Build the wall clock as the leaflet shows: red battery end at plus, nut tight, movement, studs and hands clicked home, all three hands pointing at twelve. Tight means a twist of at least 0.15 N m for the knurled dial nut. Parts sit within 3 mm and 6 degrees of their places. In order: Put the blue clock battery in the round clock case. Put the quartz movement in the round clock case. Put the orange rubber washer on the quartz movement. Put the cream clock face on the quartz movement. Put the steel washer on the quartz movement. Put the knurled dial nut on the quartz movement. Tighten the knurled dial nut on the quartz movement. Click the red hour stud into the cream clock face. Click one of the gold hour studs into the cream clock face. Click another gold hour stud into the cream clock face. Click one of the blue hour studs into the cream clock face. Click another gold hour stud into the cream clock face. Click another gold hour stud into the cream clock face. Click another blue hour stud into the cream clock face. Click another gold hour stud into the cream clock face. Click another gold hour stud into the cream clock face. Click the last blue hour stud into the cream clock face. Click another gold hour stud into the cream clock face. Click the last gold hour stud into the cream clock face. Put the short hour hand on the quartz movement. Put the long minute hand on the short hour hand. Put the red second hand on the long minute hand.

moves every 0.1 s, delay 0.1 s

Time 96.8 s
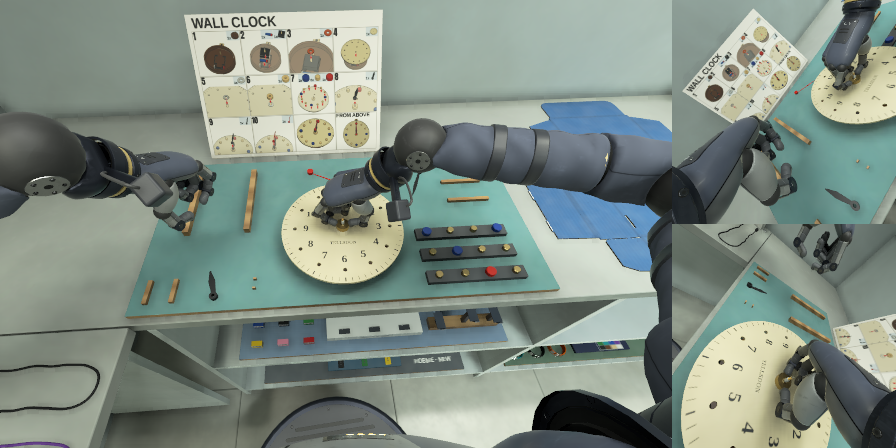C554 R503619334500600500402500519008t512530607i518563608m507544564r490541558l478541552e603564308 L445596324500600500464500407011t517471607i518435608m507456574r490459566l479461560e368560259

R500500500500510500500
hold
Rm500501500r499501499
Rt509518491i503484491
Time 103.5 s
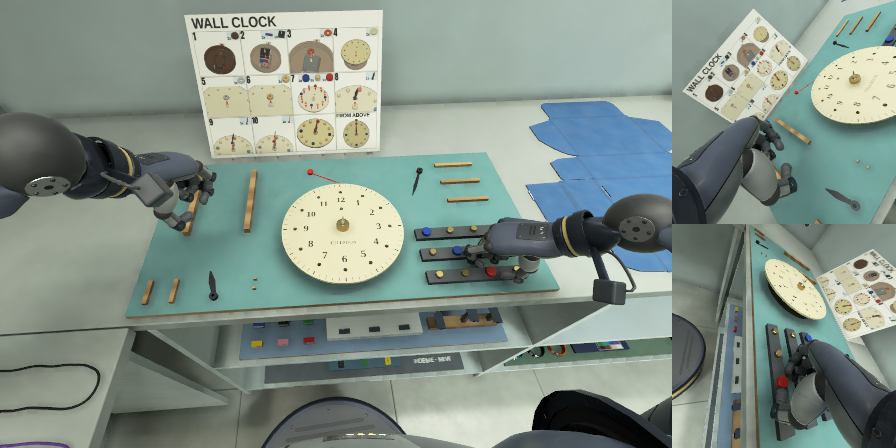C554 R570625313500600500412500547014t517527607i517567608m507544574r490540566l478539560e638551245 L445596324500600500464500407011t517471607i518435608m507456574r490459566l479461560e368560259

Ri500495500
Ri500495500
Rt500501500i501495500
Rt500502500i501494500
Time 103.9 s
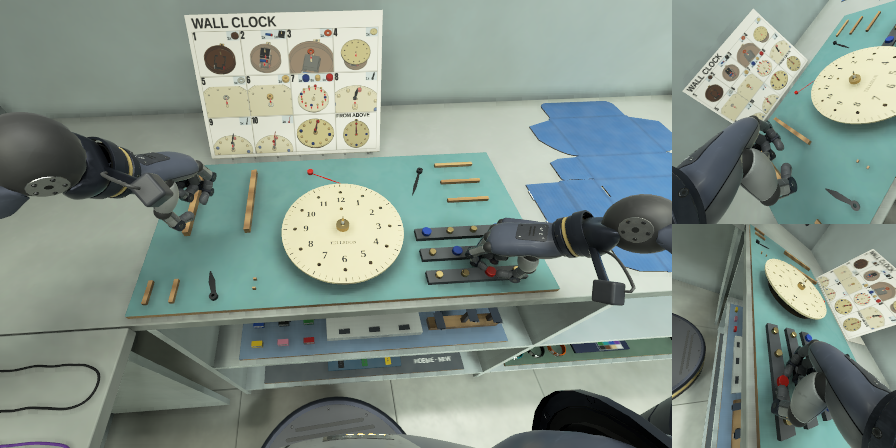C554 R570626313500600500412500547005t518531607i518560608m507543574r490540566l478539560e638551245 L445596324500600500464500407011t517471607i518435608m507456574r490459566l479461560e368560259

Rt500501498i501498498
Rt500505496i501495496m500500497r500500498l501500498
Rt501510495i502491494r500500497
R500499500m500500497l501500497
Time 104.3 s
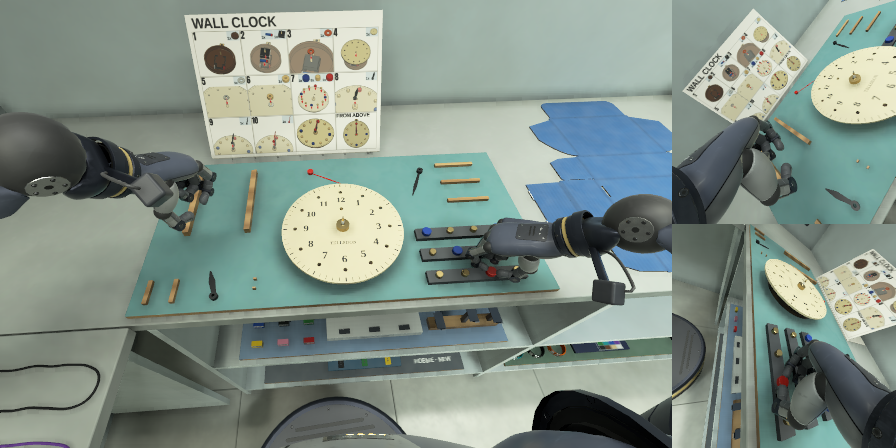C554 R570626313500600500412500547004t518532606i519560608m507544573r490541565l479539559e638551245 L445596324500600500464500407011t517471607i518435608m507456574r490459566l479461560e368560259

R500490500t501510495i502488494m500500497r500500497
R497481502i501488494m500500497r500500497l501500497
R483479510m500500497r500500497
R468482520t501511495m500500497r500500497l500500498
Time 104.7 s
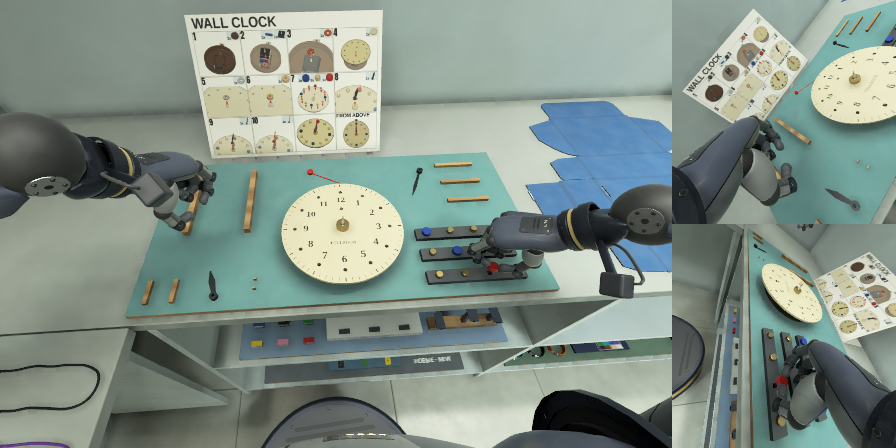C554 R569622314500600500412500548004t518532606i520559609m507544569r490540561l479539556e638551244 L445596324500600500464500407011t517471607i518435608m507456574r490459566l479461560e368560259

R455489529m500500497r500500497l500500498
R448495534
R445498536m500500497r499501498l500501498
R445498535e470506568
